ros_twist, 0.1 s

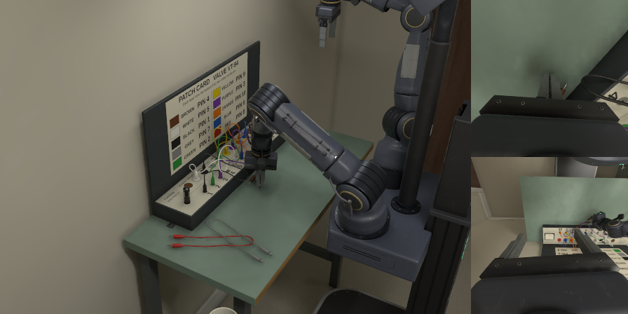R 393 -308 463, -1 0 -100, -10 100 0, 100. L 470 17 18, 1 0 -100, 91 42 0, 3. Base. Camera -248 1397 1110, 43 -73 -53, -86 -51 0

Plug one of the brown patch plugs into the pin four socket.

right_twist: {linear: {x: 0.000, y: 0.000, z: 0.000}, angular: {x: 0.00, y: 0.00, z: 0.00}}
right_gripper: {position: 0.100}
left_twist: {linear: {x: -0.125, y: 0.076, z: 0.000}, angular: {x: -0.04, y: -0.04, z: 0.44}}
left_gripper: {position: 0.000}
cmd_vel: {linear: {x: 0.000, y: 0.000}, angular: {z: 0.00}}
